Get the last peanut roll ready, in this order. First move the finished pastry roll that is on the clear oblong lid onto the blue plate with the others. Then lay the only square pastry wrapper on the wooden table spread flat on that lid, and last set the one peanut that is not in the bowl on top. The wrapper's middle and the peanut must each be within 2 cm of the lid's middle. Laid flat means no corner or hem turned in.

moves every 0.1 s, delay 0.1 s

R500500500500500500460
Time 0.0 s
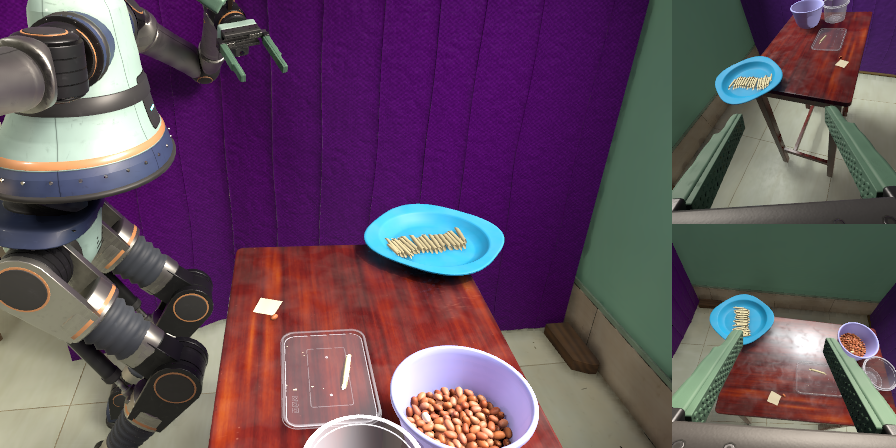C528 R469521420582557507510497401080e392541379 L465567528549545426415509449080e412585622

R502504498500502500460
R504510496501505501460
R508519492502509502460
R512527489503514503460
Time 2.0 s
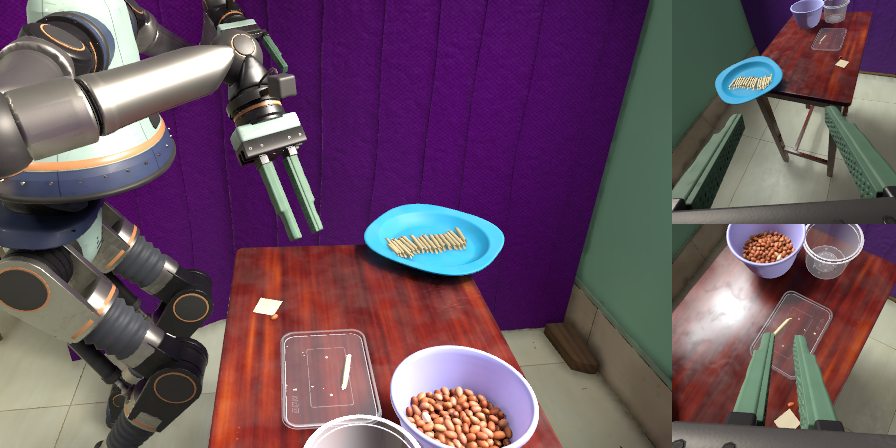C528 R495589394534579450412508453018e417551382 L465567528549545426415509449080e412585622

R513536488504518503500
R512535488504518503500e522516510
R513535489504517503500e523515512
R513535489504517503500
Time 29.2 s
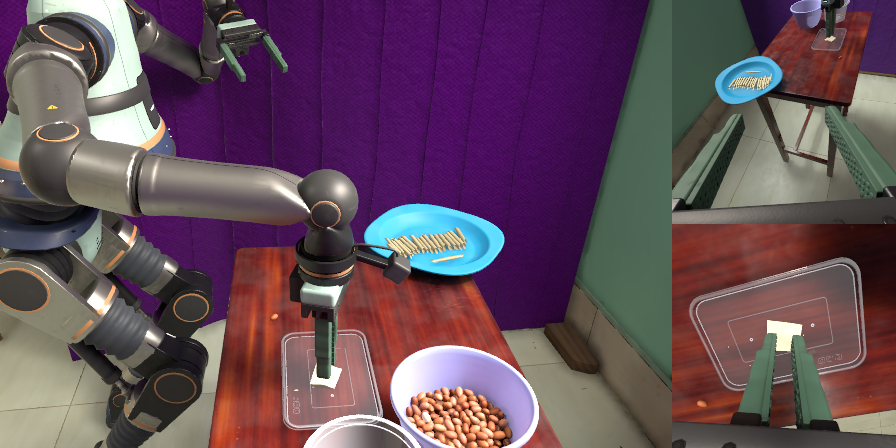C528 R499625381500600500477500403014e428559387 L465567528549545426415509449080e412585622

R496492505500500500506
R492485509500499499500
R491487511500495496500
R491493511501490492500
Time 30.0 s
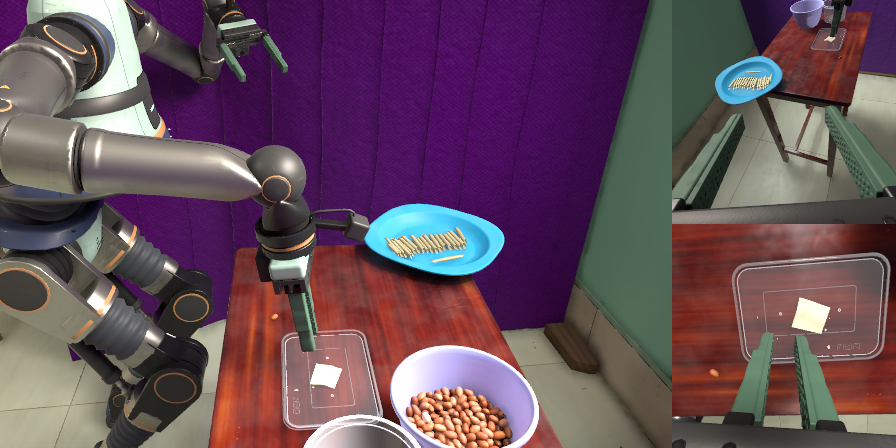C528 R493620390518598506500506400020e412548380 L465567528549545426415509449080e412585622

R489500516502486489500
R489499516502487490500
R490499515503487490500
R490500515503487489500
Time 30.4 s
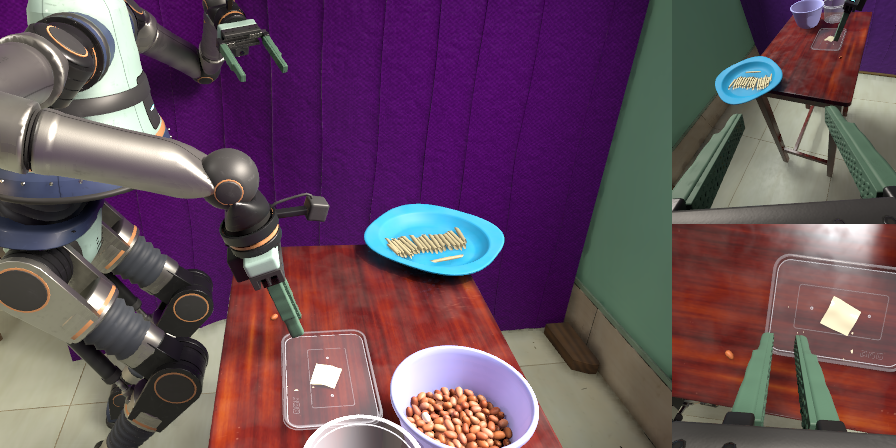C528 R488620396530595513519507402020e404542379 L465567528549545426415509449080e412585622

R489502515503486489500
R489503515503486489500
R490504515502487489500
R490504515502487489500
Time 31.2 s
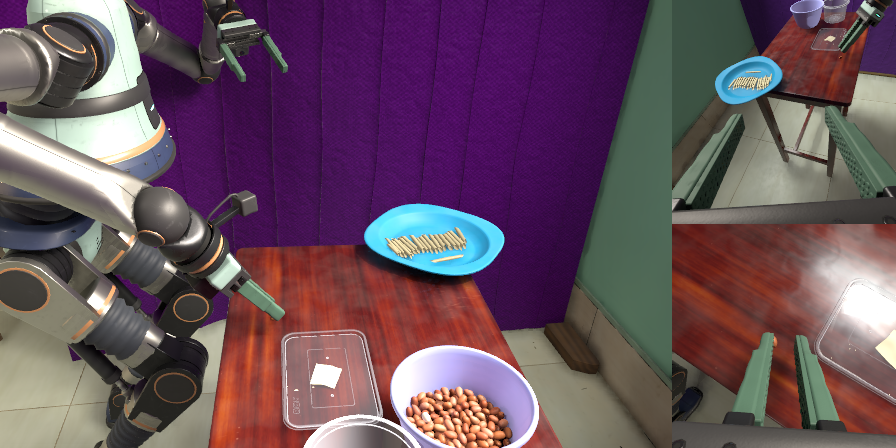C528 R480623409549580535557502418020e392536380 L465567528549545426415509449080e412585622

R497502503500496497500
R499501501
hold
hold
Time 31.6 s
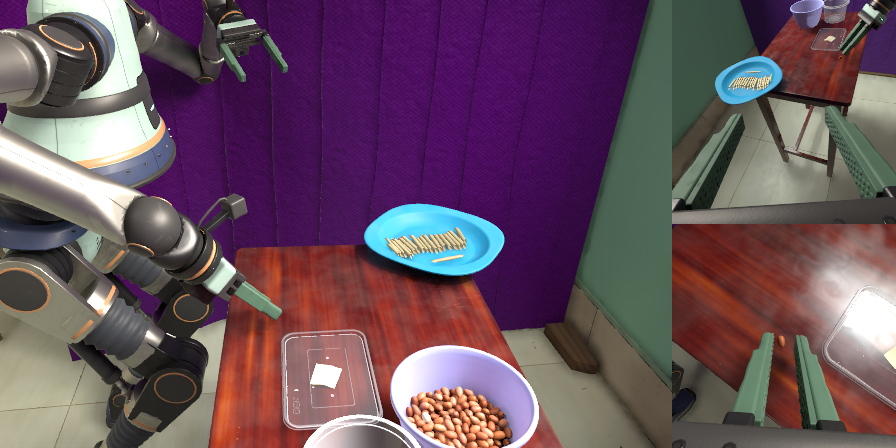C528 R479624410550578538561499421020e390537380 L465567528549545426415509449080e412585622

hold
R501501501500499501500
R502503503500498501500
R503504504500497500500
R503504503500497500500
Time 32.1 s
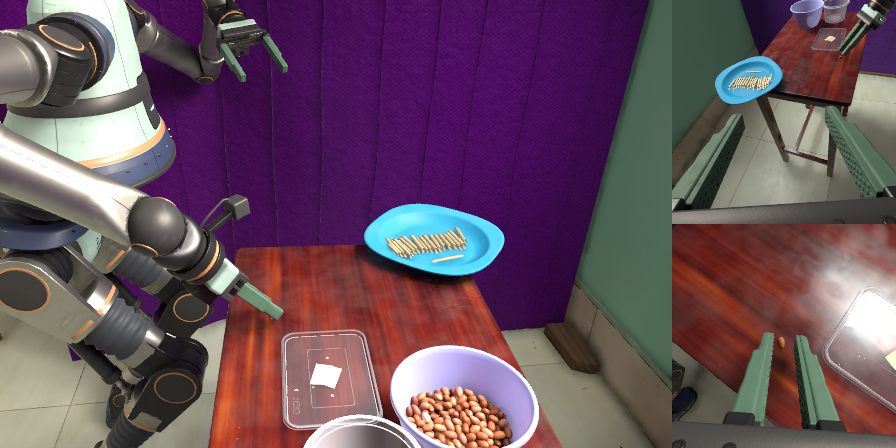C528 R479625411549578539562500422020e392538380 L465567528549545426415509449080e412585622

R503503503500497500500
R502504502500497500500
R501504502
R501505501
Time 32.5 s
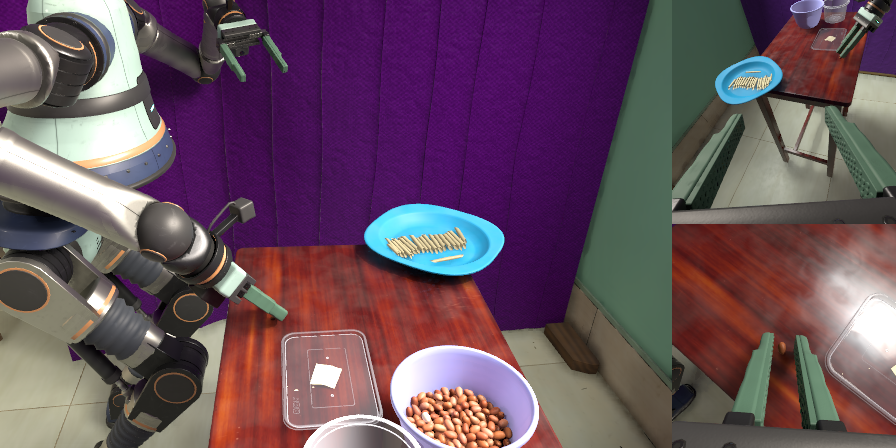C528 R480627412547578541566500425020e394540379 L465567528549545426415509449080e412585622

R501505500
R500505500
R500505500
R500500500
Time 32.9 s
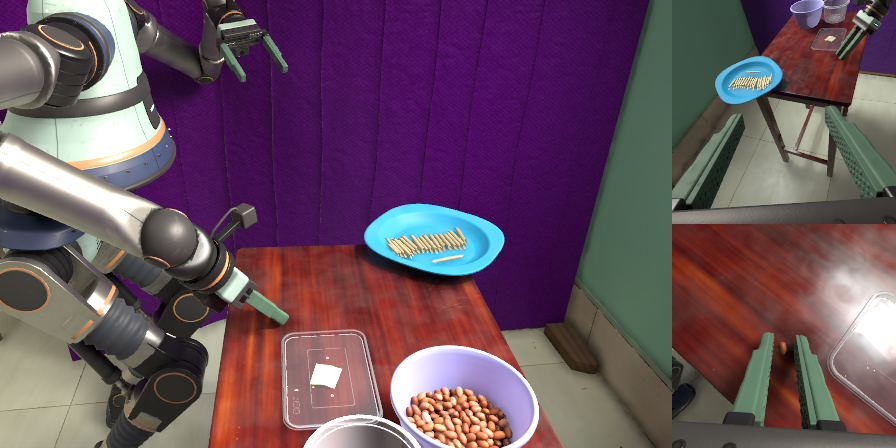C528 R481628412547578541566500425020e394540379 L465567528549545426415509449080e412585622

hold
hold
hold
hold
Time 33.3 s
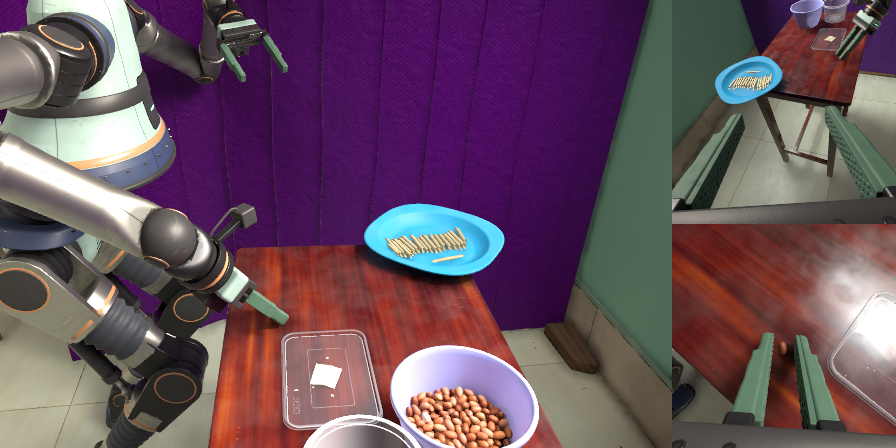C528 R481628412547578541566500425020e394540379 L465567528549545426415509449080e412585622

hold
hold
R500499500500500500488
hold
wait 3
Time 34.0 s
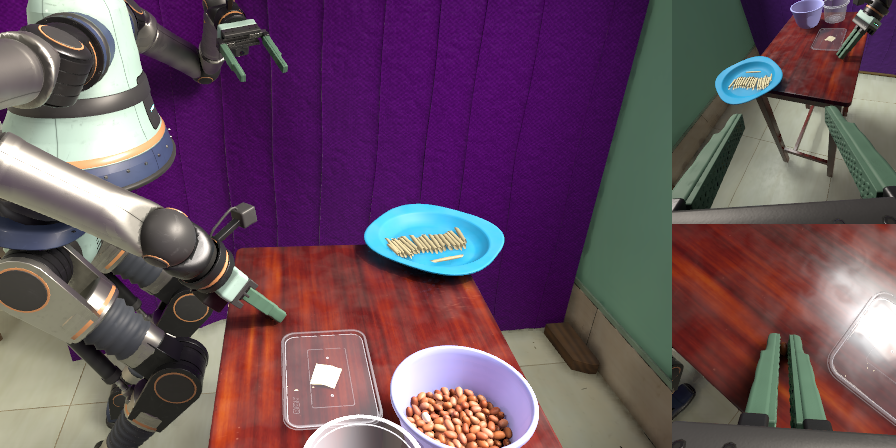C528 R481628412547578541566500425008e394540379 L465567528549545426415509449080e412585622

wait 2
R500497500
R500494500
R500489500
R500486500
R500488501
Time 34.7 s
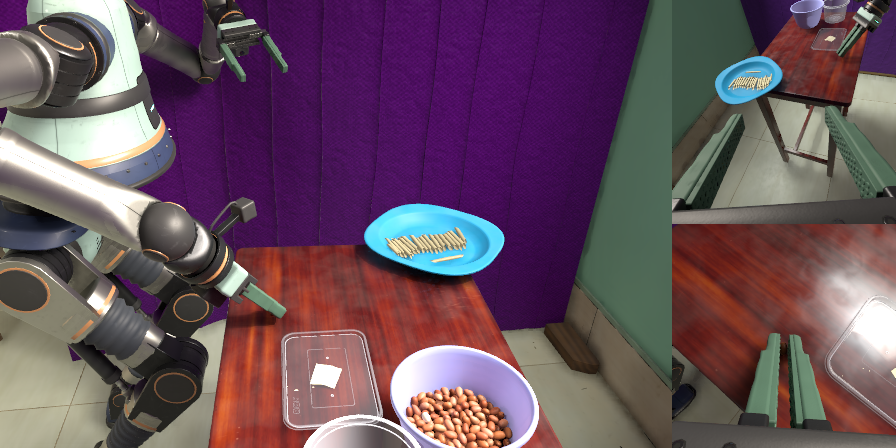C528 R481624412547578541566500425008e393539379 L465567528549545426415509449080e412585622

R499491500
R500495500
R500498500
hold
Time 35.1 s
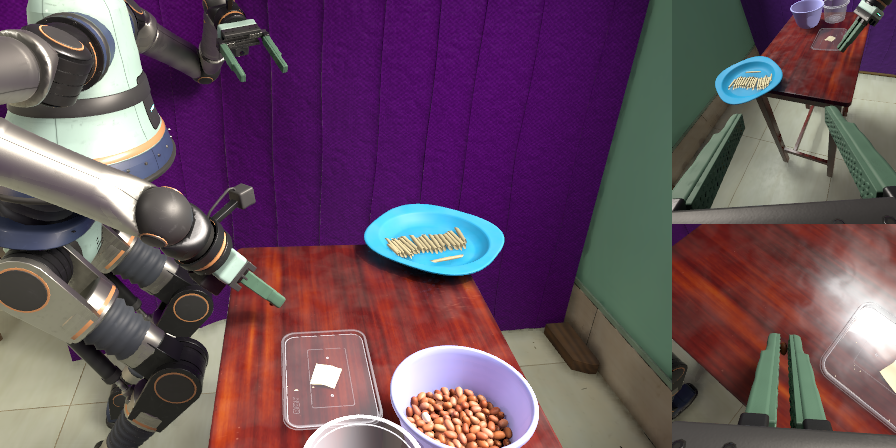C528 R481621412547578541566500425008e391538380 L465567528549545426415509449080e412585622

R500500500
R501500499
R505500493
R510500484
R516500475
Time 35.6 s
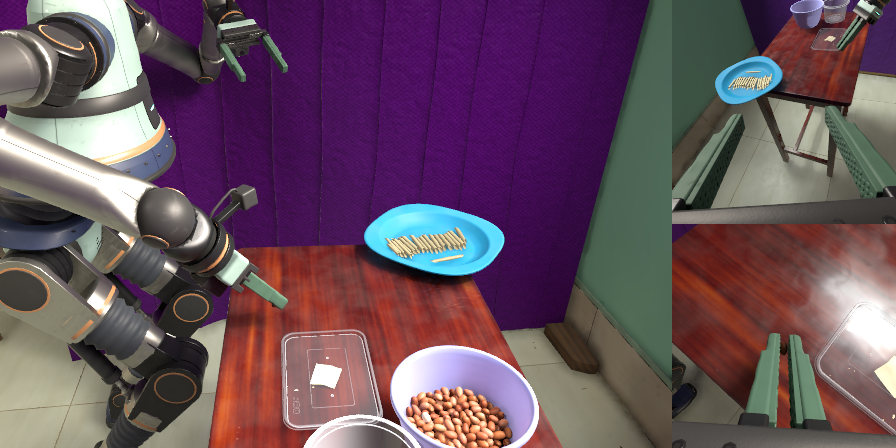C528 R483621409547578541566500425008e393539379 L465567528549545426415509449080e412585622

R520500467
R523500462
R524500461500500499500
R523500463
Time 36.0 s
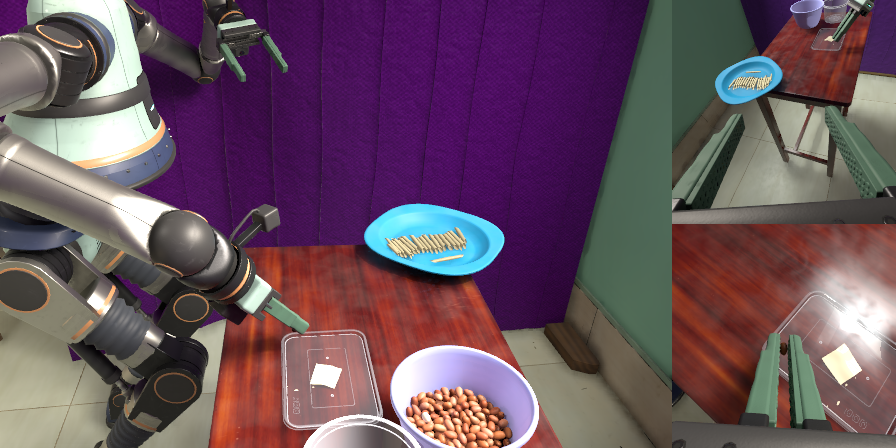C528 R491621395547578542566500425008e398543379 L465567528549545426415509449080e412585622

R521501465
R515505474
R509508485
R504506493
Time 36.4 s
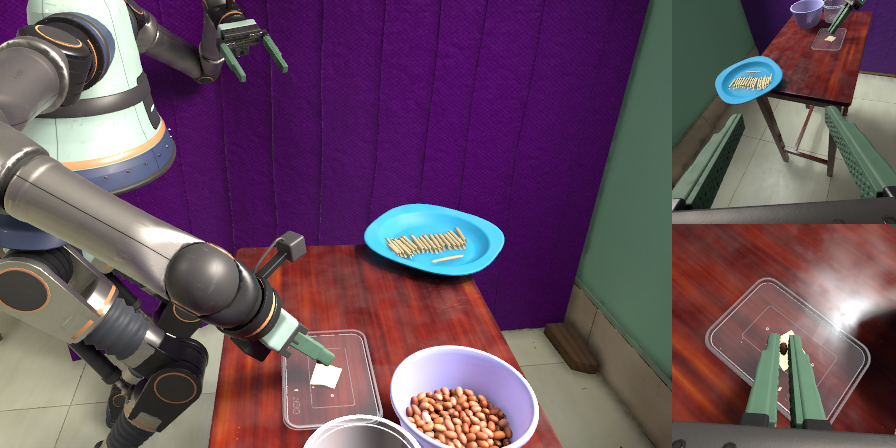C528 R499622382547578542566500425008e408548380 L465567528549545426415509449080e412585622

hold
R500501500
hold
hold
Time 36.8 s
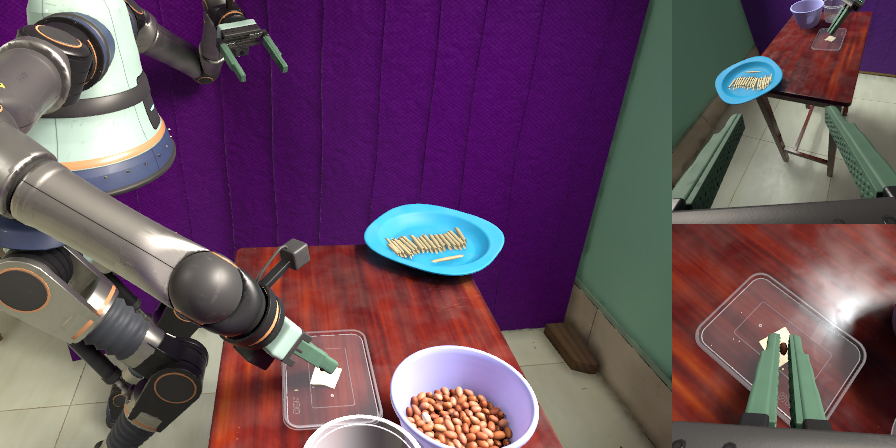C528 R500623381547578541566500425008e410549380 L465567528549545426415509449080e412585622

R501502501
R502504502
R502505503
R501505502
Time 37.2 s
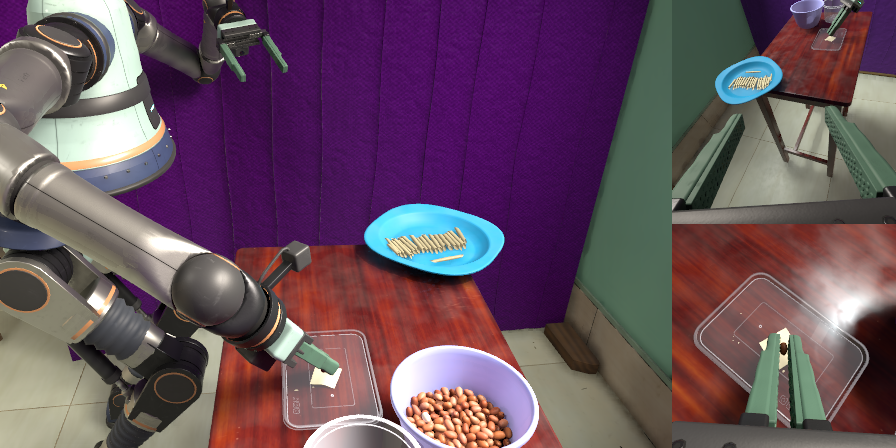C528 R500625382547578541566500425008e411549380 L465567528549545426415509449080e412585622

R501504502
R500504501
R500505500
R500505500
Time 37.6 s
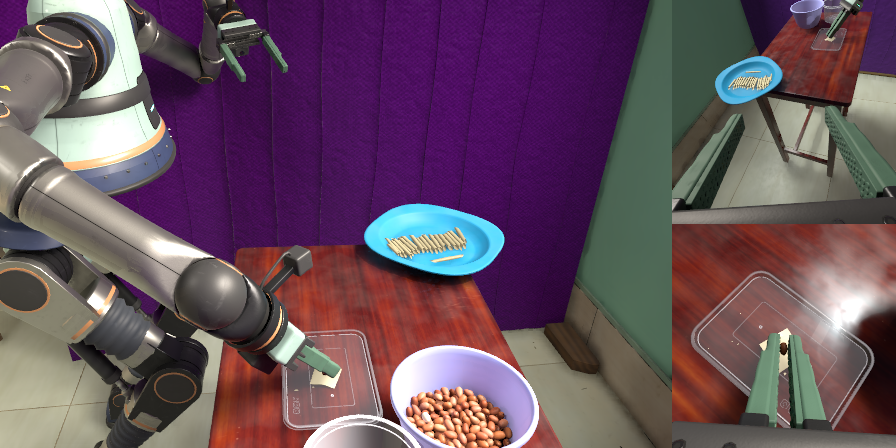C528 R500627383547578541566500425008e411550380 L465567528549545426415509449080e412585622

R500505500
R500504500
R500500500
hold
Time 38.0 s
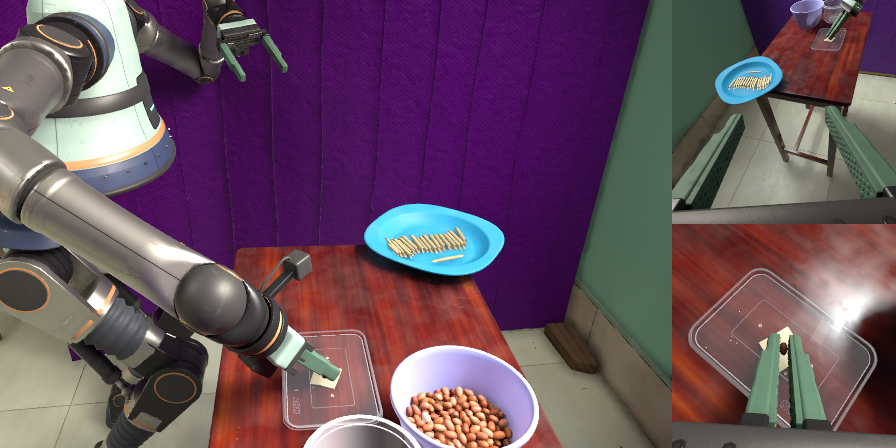C528 R500627383548578541566500425008e412550380 L465567528549545426415509449080e412585622

hold
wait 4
R500499500500500500510
hold
hold
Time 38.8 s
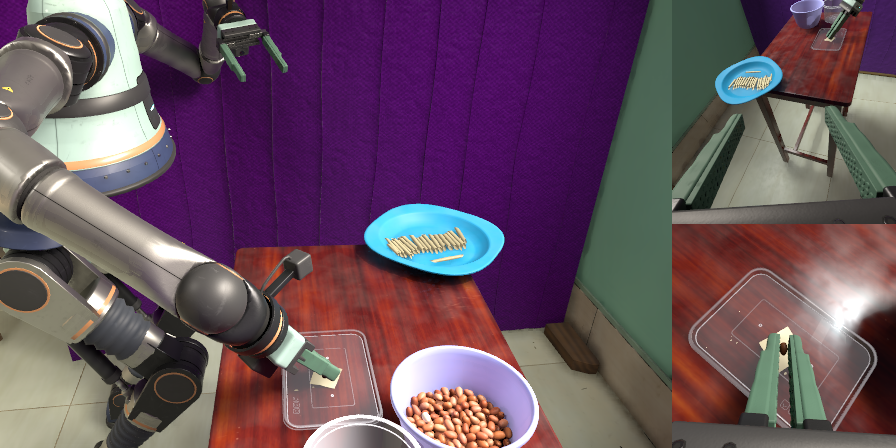C528 R500627383547578541566500425016e411550380 L465567528549545426415509449080e412585622

hold
hold
hold
R499492499
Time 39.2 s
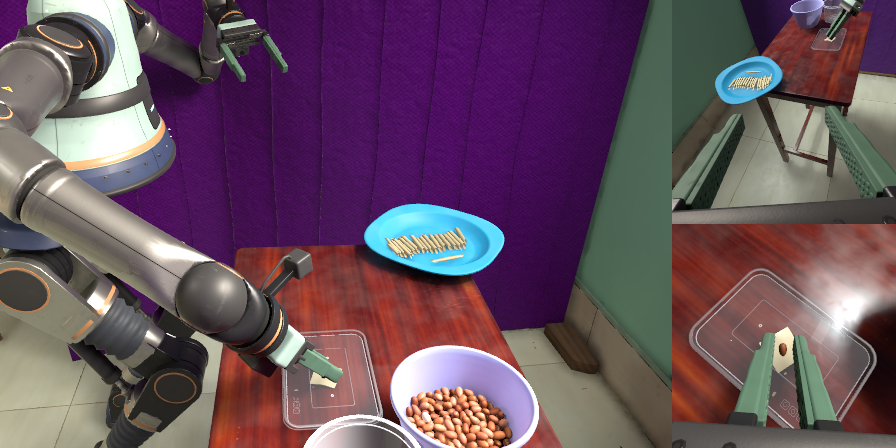C528 R500627383547578541566500425018e411550380 L465567528549545426415509449080e412585622

R498484498500500500540
R494479495500500500540
R489476491500500500537
R483472486
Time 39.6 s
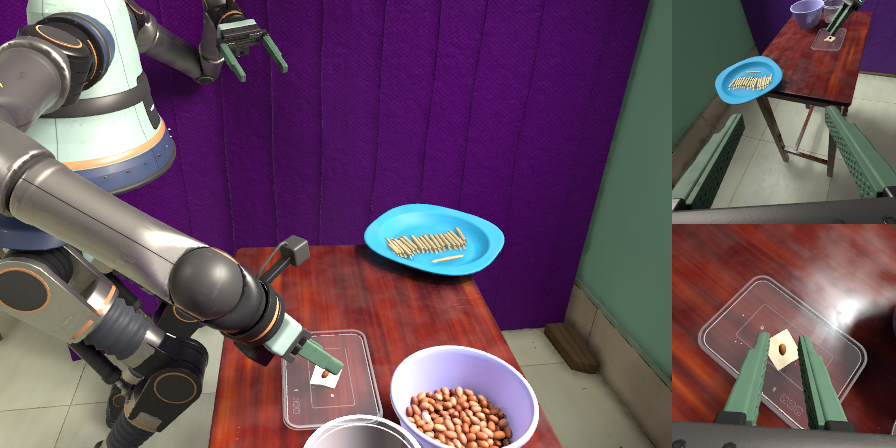C528 R499620381548578541566500425036e407547380 L465567528549545426415509449080e412585622

R479469482
R477469480
R478471482
R483477486
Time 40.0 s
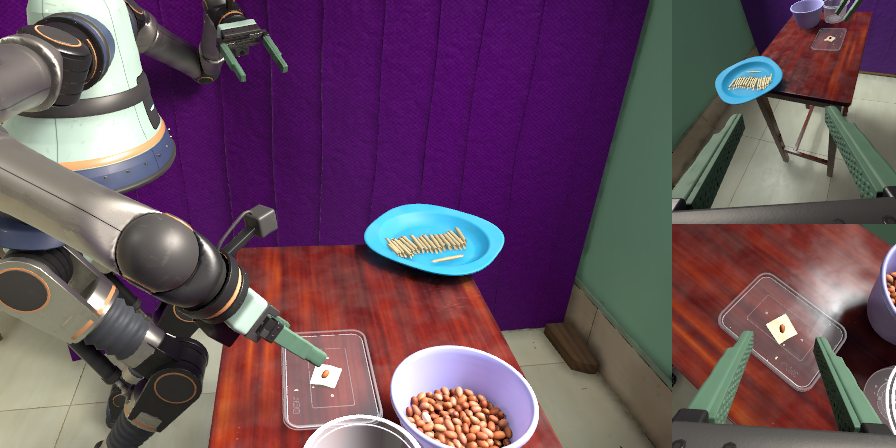C528 R489607373548578541566500425060e398542379 L465567528549545426415509449080e412585622

R489484490
R495492495
hold
hold
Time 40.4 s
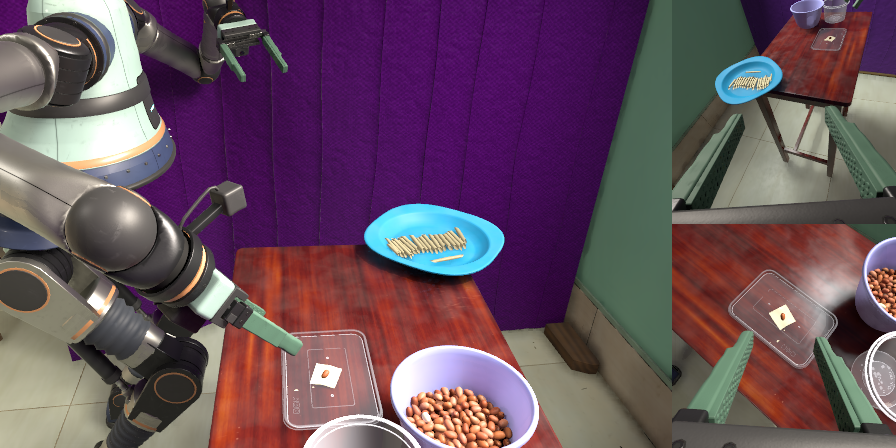C528 R485601369548578541566500425060e396541379 L465567528549545426415509449080e412585622

hold
R500500500
hold
hold
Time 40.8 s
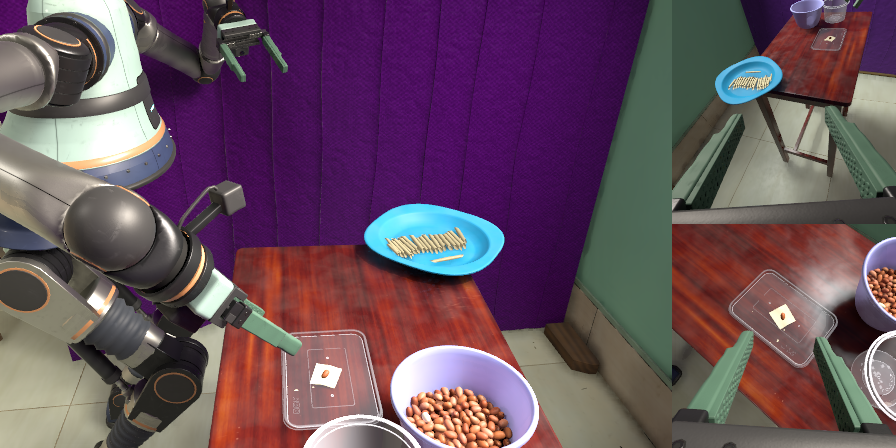C528 R485601369547578541566500425060e396541379 L465567528549545426415509449080e412585622

hold
hold
hold
hold
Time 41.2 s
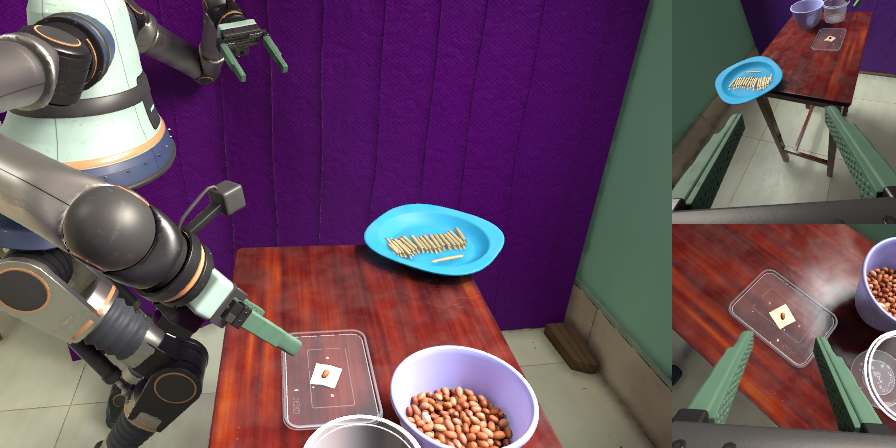C528 R485601369547578541566500425060e396541379 L465567528549545426415509449080e412585622

done
